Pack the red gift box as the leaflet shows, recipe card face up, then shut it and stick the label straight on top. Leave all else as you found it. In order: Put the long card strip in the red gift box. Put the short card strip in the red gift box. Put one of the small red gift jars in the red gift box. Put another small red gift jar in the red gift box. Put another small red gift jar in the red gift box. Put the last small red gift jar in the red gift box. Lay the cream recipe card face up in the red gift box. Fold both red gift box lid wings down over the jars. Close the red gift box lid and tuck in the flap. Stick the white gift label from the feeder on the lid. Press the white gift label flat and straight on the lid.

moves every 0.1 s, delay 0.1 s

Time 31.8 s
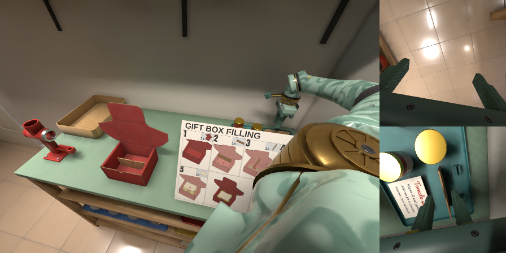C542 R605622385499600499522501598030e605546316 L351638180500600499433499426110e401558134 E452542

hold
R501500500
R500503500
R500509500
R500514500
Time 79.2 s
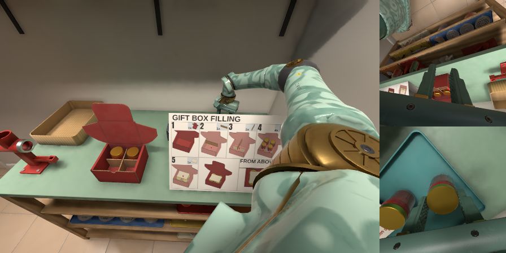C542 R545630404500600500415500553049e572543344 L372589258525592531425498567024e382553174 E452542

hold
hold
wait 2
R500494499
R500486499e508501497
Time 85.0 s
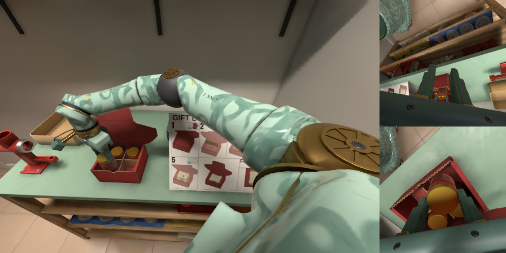C542 R421618335500600500412500547049e491546333 L372589258525592531425498567024e382553174 E452542

R500523501
R501515500
R501508500
R501503500
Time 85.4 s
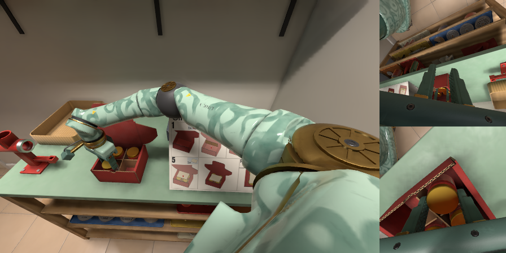C542 R421629335500600500411500547049e490552331 L372589258525592531425498567024e382553174 E452542

R500500500
hold
hold
R500499499500500500510
R500499499500500500507
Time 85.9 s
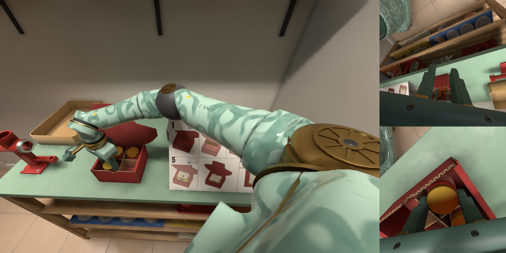C542 R421630335500600500411500546049e490553331 L372589258525592531425498567024e382553174 E452542

hold
R501500500
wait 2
R501498500
R500494500
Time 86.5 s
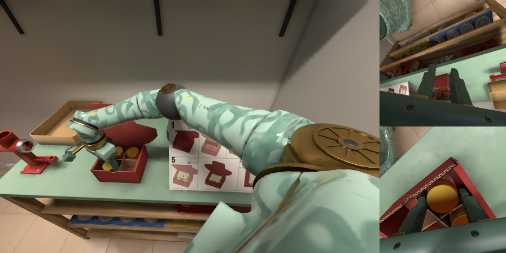C542 R421630335500600500411500546056e490553331 L372589258525592531425498567024e382553174 E452542

R500487500
R502472499500501501500
R505458500499501502500
R514452502498501503500
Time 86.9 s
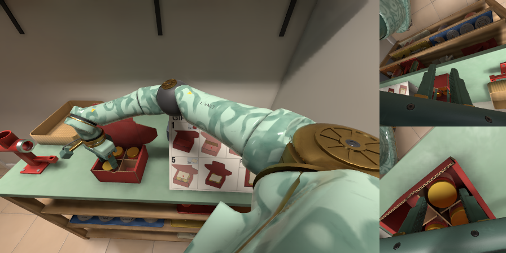C542 R421626335500600500412500547056e491549333 L372589258525592531425498567024e382553174 E452542

R525453504497501503500
R533456505496502503500
R538460506496502503500
R541464507497501503500
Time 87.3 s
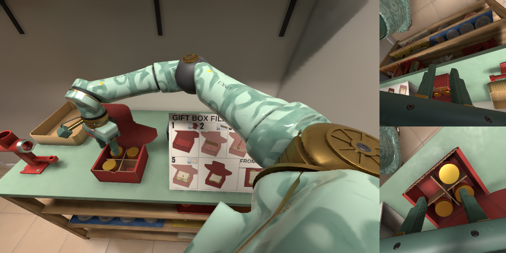C542 R430605336495600496413497549056e504538342 L372589258525592531425498567024e382553174 E452542

R543466508497501502500
R545467509497501502500
R546469510498501502500
R547471512498501501500
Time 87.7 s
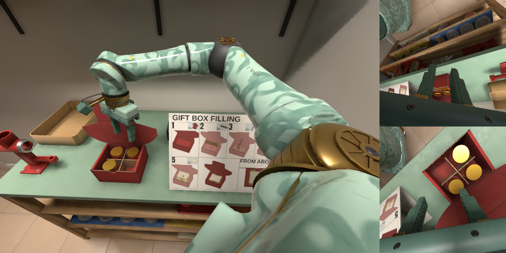C542 R447591340490599493414495550056e525531349 L372589258525592531425498567024e382553174 E452542

R547472513498502501500
R546474514498502502500
R547476516498501502500
R548479518498501501500
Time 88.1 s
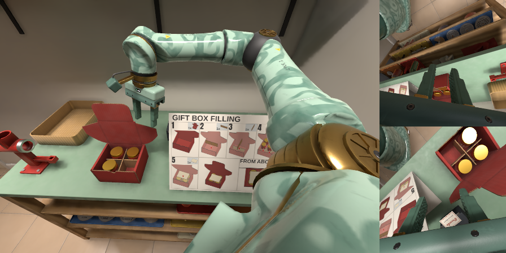C542 R466579345486599491415493552056e547528349 L372589258525592531425498567024e382553174 E452542

R549482520499501501500
R549486523
R550491524500502500500
R550498525
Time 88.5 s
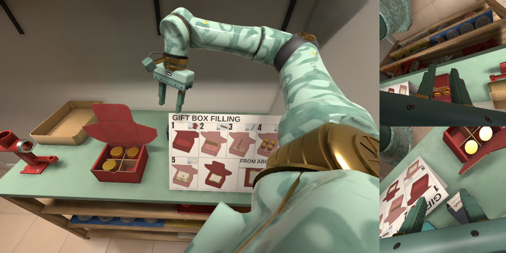C542 R486572353483598489416491553056e566529346 L372589258525592531425498567024e382553174 E452542

R550504526
R550509527501501498500
R549514527
R548518525502501497500
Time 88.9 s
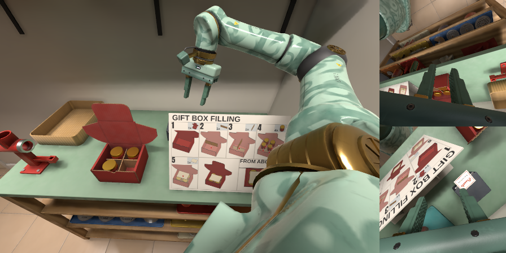C542 R506573363483598490417491555056e580535339 L372589258525592531425498567024e382553174 E452542

R547521524
R546524524502500497500
R546526524502500497500
R545527523502500496500
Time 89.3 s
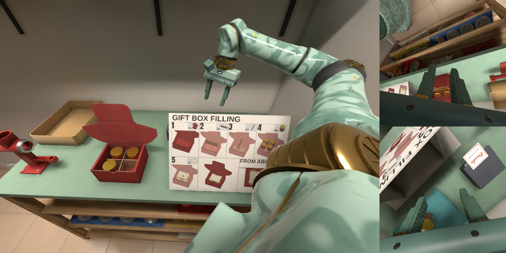C542 R525581373485598491417492555056e589541333 L372589258525592531425498567024e382553174 E452542

R544528522502500496500
R543530521502500496500e509508491
R543532521502500496500e506509492
R541533520502500496500e504507495
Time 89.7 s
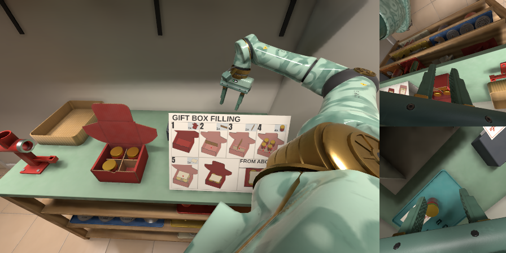C542 R544593382489599493417495555056e594544329 L372589258525592531425498567024e382553174 E452542

R540533520503499496500e503504496
R538537518503499495500
R534539517504499495500
R523535512504499495500
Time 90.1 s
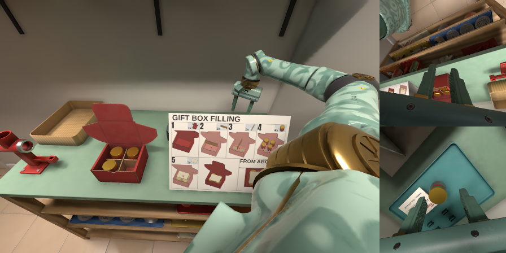C542 R560608390495600496416498554056e595546328 L372589258525592531425498567024e382553174 E452542

R512527506
R504515502502500498500
hold
hold
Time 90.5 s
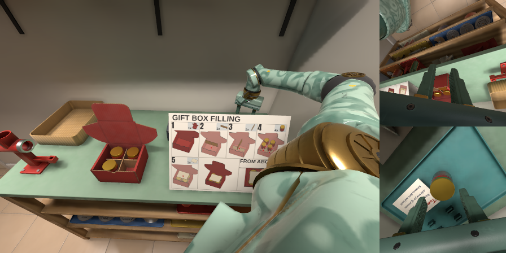C542 R567619394500600499415500553056e594546329 L372589258525592531425498567024e382553174 E452542

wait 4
R500500499
hold
hold
hold
R501507500500500500512
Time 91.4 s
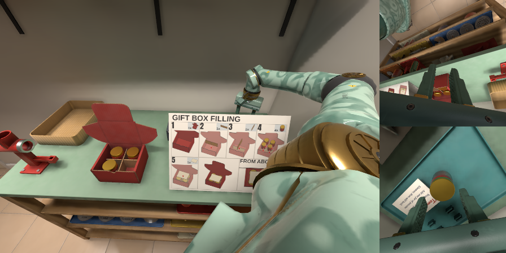C542 R567619393500600500415500553056e594546329 L372589258525592531425498567024e382553174 E452542

R502514500
R502520500
R502521500
R501518500
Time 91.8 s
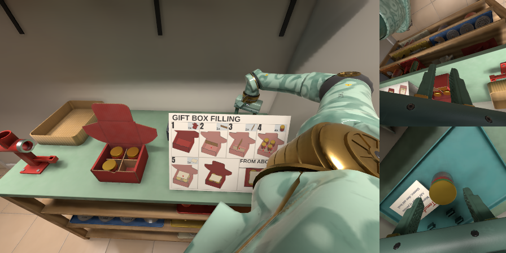C542 R567625393500600500415500553068e593545330 L372589258525592531425498567024e382553174 E452542

R500512500
hold
R500501500
hold
